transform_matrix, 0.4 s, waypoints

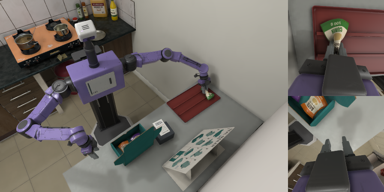R 509 -215 205, 20 17 -96, 92 -38 13, 40. L 391 784 27, 46 -2 -89, -7 -100 -1, 18. Base. Camera 979 -161 1215, -54 31 -78, 50 86 -1
right matrix: 0.341 0.918 0.205 0.509 0.910 -0.376 0.172 -0.215 0.235 0.128 -0.964 0.205; gripper: 0.040
left matrix: 0.885 -0.066 0.461 0.391 -0.064 -0.998 -0.022 0.784 0.462 -0.010 -0.887 0.027; gripper: 0.018
base: 0.000 0.000 0.000

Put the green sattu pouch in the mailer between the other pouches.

right matrix: 0.341 0.918 0.204 0.510 0.910 -0.376 0.172 -0.213 0.235 0.127 -0.964 0.204
left matrix: 0.897 -0.040 0.440 0.384 -0.031 -0.999 -0.027 0.751 0.440 0.011 -0.898 0.145; gripper: 0.016
